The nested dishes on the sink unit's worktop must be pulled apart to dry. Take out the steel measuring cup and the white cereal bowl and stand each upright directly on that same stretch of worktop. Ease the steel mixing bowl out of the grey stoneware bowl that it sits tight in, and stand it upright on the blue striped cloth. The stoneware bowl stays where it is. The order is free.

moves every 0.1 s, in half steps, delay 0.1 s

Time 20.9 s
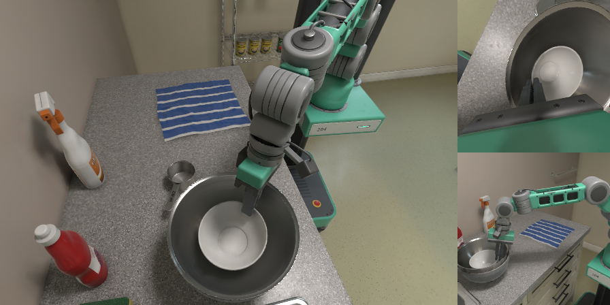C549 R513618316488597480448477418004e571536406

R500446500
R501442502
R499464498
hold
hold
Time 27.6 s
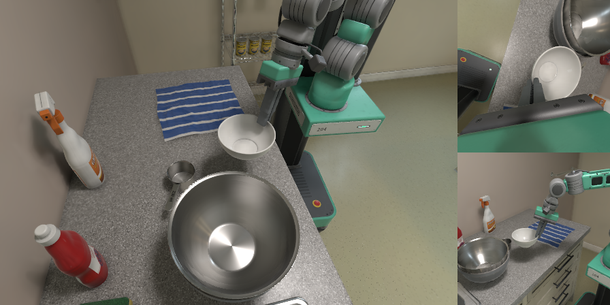C549 R523606369479595477435468431003e601521451

R500584500
R500560500
R500538500
R500526500
R500522500
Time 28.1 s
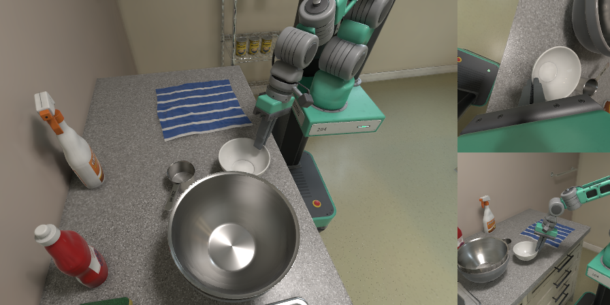C549 R524626369479595477435468431003e596522446

R500512500
hold
hold
hold
R501504502500500500520
hold
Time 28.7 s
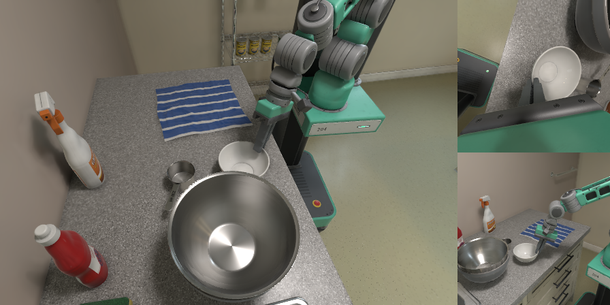C549 R523628369478595476435467431003e596522445

hold
hold
hold
hold
hold
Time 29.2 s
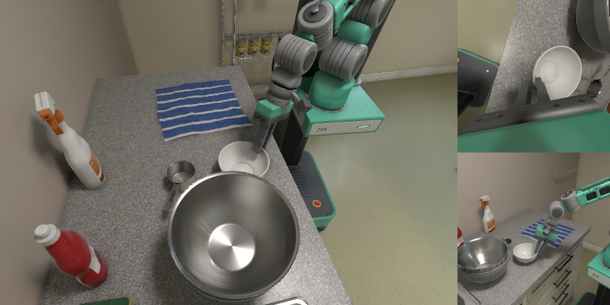C549 R524629369478594476436467431019e596522445

hold
hold
hold
R506472504
R511442504
R507422486500496500500
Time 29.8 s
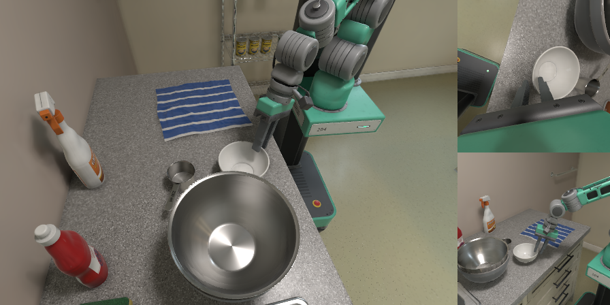C549 R524625369478594476436467431023e597522447

R497416460500494500500
R491414442502492499500
R491414434500490500500
R493426422498490501500
R491446409498488501500
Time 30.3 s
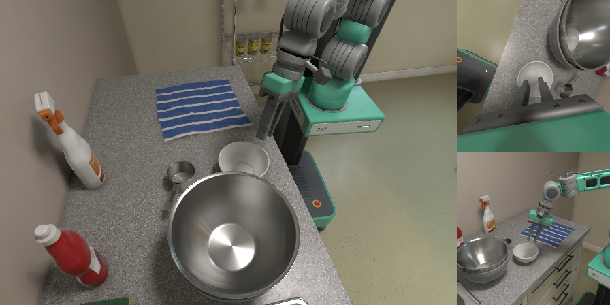C549 R523602357479594475440467427023e596521446

R492470396498486501500
R493496393498488501500
R494508406498490501500
R496510429498492501500
R497506460
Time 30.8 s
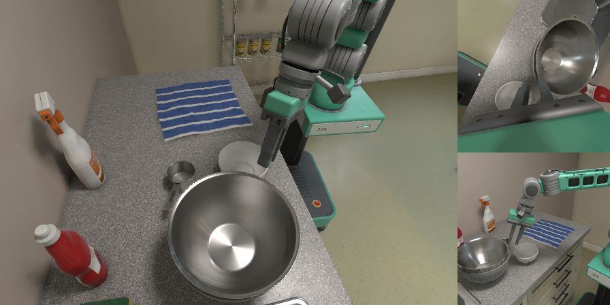C549 R521598331481594473448467421023e585523429

R499504483
hold
hold
R497510495
R495520489
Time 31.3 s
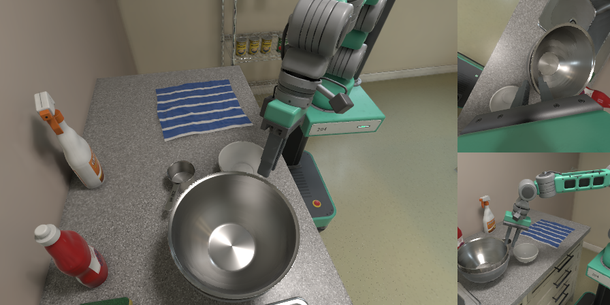C549 R521599327481594472449466421023e583525425

R494528487500498500500
R495528489
R495530489
R495528489
R494526492
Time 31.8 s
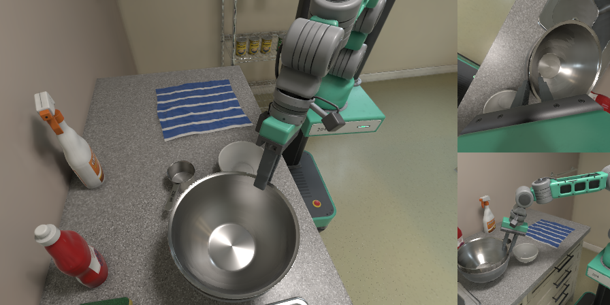C549 R520606324482594472450466420023e581526422

R495522494
R498514496
R500504500
hold
R500500500500500500477
hold
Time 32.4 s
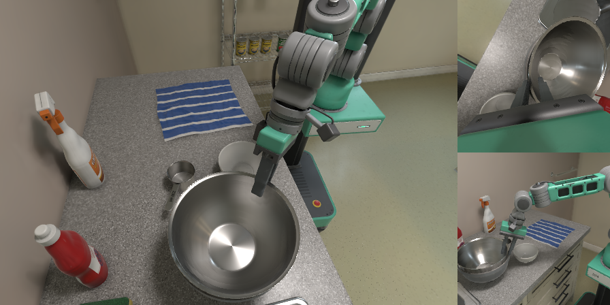C549 R519610323482594471450466420023e580527420

hold
hold
hold
hold
R500498500497500499500
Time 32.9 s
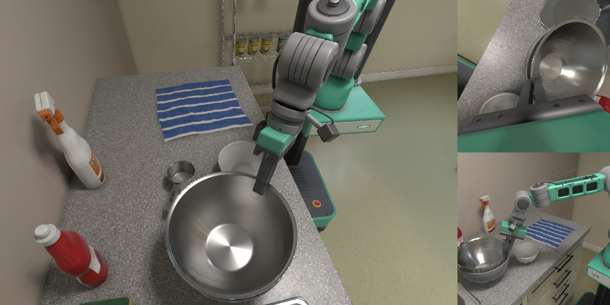C549 R519610323481594472450466420007e580527420

R500492500494500501500
R500482500491500504500
R499470498492500506500
R499462498
R499454498
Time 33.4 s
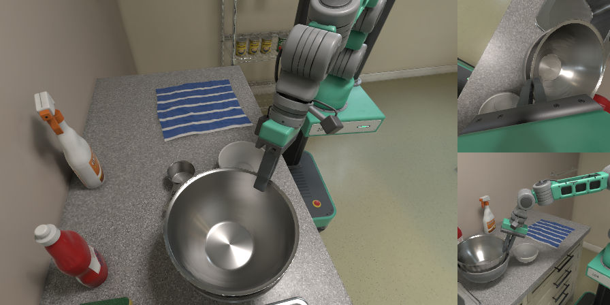C549 R519606323479592467451461422007e582526422

R498452501
R500458500496500502500
R500470500
R500484500
hold
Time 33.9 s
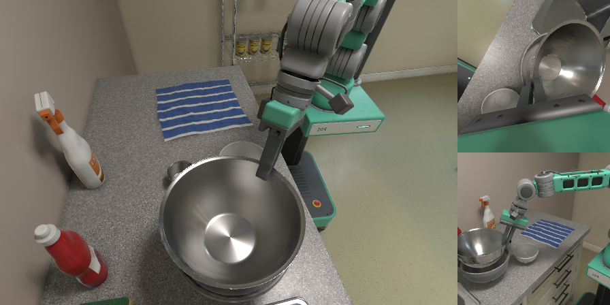C549 R519596323479592467451461422007e583525424

hold
R499498498
R500496500
R499486503
R499474507498502501500
R497460512
R497450523500504500500
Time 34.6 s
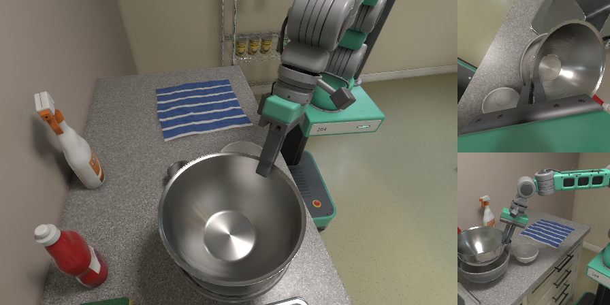C549 R519594324479592467451461422007e583525425

R494448540502506499500
R490456555500508500500
R486468575500510500500
R486480593500514500500
R483492602498516501500
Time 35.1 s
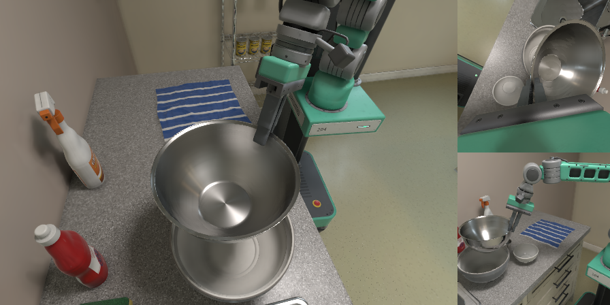C549 R517582336479593470445463425007e586522432

R483498607499518503500
R483500611501520502500
R481502612500522500500
R480506610500524500500
R481506612501524502500
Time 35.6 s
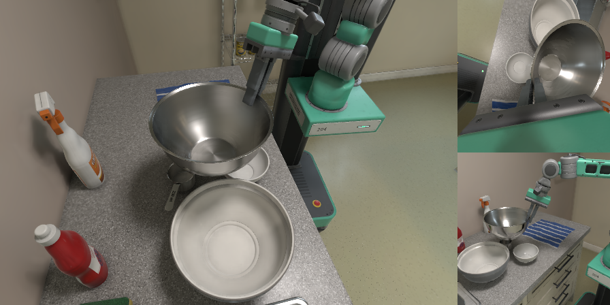C549 R512582365474593473433463436007e597520447

R481508612501526502500
R481510612501526502500
R482514610501528502500
R482514610501530502500
R481516612500530500500
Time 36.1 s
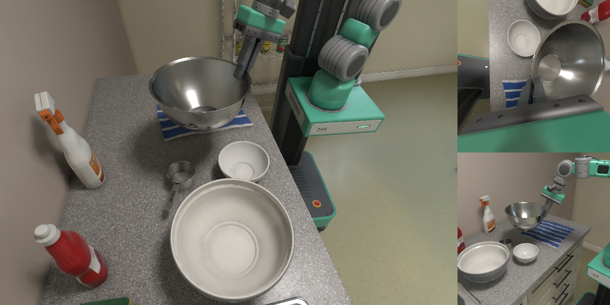C549 R508585395468593481420463453007e610521454

R481520612500530500500
R481530608501532502500
R484538598501530502500
R487550581501524502500
R489560562501518502500
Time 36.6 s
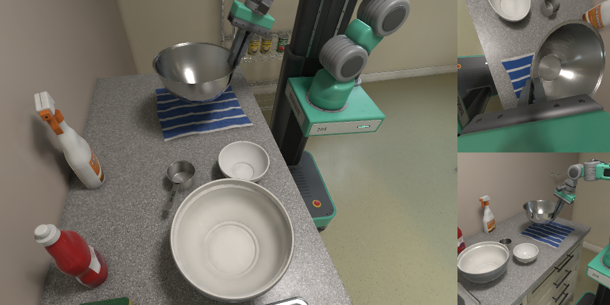C549 R503592424465593490410464478007e617523452

R493566543501514502500
R495566527501510502500
R498560519501506502500
R497548512
R499536507501502502500
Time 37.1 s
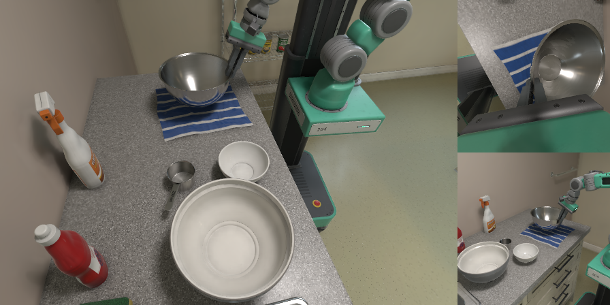C549 R501611435464593495408464489007e615523449

R500526504
R501520502
R500516500499500503500
R500510500
hold
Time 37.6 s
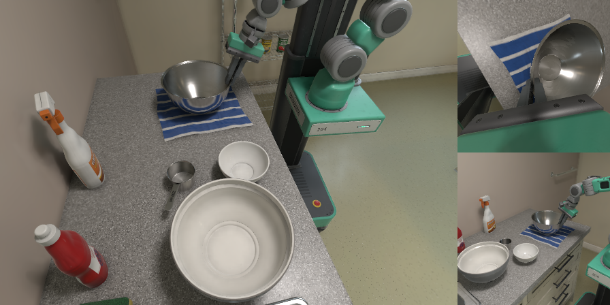C549 R501617436464593495407464489007e613523449

hold
hold
R500500500502500499519
hold
hold
hold
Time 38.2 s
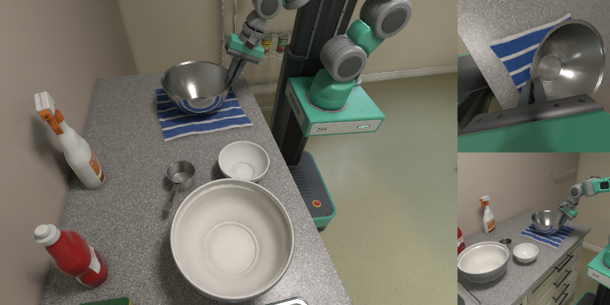C549 R501617436464593496408464489007e613523449

hold
hold
R500498500
R506480499
R513462500500500500534
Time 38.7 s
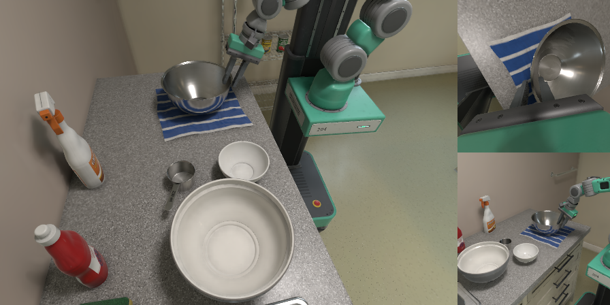C549 R501617436464593496408463489026e613523449

R519448502
R517442503
R509428500
R504422500
R502428499
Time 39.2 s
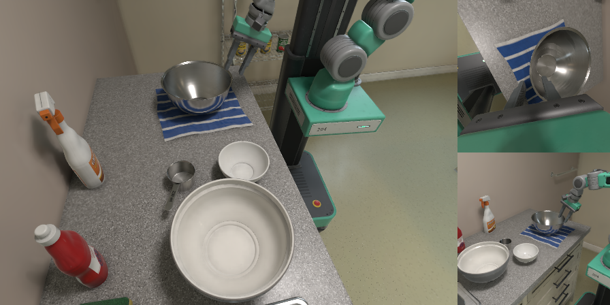C549 R505601436463593496408463489050e622525450

R503444501
R500468500
hold
hold
hold
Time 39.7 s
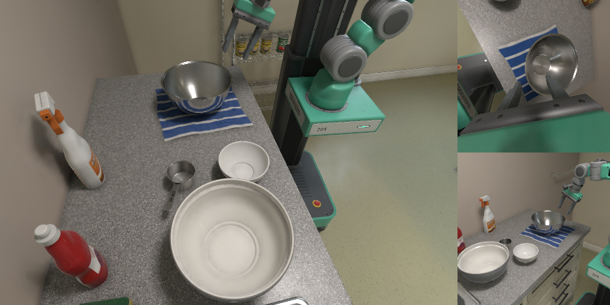C549 R505591436464593496408463489060e622524450

hold
hold
hold
hold
hold
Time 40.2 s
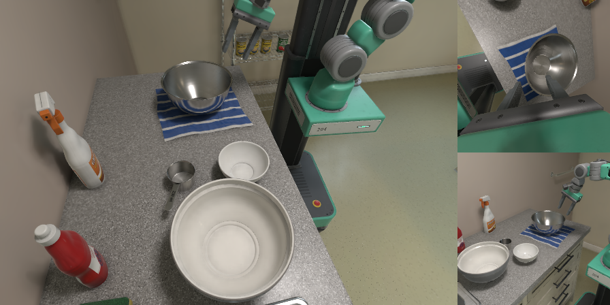C549 R505591436464593496408463489060e622524450

hold
hold
hold
hold
hold
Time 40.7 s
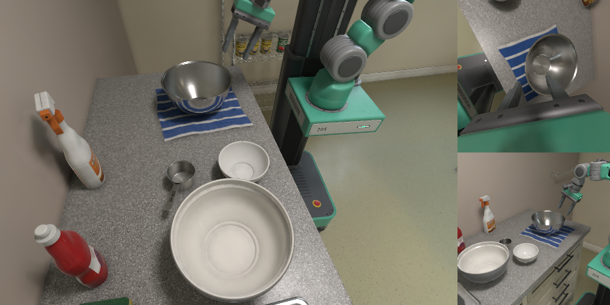C549 R505591436464593496408463489060e622524450

done
